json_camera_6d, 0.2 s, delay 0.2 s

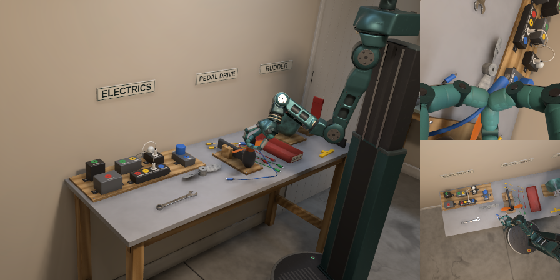R 156 16 1880, -79 57 22, -46 -79 41, 1, tips 0 -10 137, 6 3 134, -9 5 137. Base. Camera 1773, 9 -91 -41
{"arm": {"position": [0.156, 0.016, 1.880], "rotation": [-0.407, -0.226, -0.885, -0.459, -0.787, 0.412], "gripper": 0.001, "thumb": [0.000, -0.010, 0.137], "index": [0.006, 0.003, 0.134], "middle": [-0.009, 0.005, 0.137]}, "base": [0.000, 0.000, 0.000]}

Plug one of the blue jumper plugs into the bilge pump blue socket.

{"arm": {"position": [0.136, -0.061, 1.847], "rotation": [-0.565, -0.489, -0.665, -0.151, -0.731, 0.666], "gripper": 0.000, "thumb": [0.000, -0.005, 0.134], "index": [0.004, 0.002, 0.133], "middle": [-0.002, 0.001, 0.132]}, "base": [0.000, 0.000, 0.000]}
